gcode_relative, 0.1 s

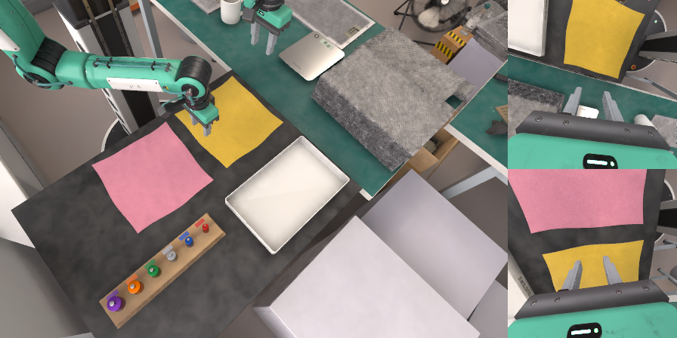R 364 15 67, 0 0 -100, -100 -4 0, 41. L 361 238 241, 0 0 -100, -99 -11 0, 41. Base. Camera 775 -247 819, -25 34 -90, 68 73 9

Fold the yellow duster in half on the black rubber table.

T1 G91 G1 X-0.5 Y-0.2 Z-4.4 A0.1 B0.0 C-0.4 S40.9
T2 G91 G1 X-1.1 Y-0.6 Z-23.3 A0.0 B0.0 C-0.7 S41.0
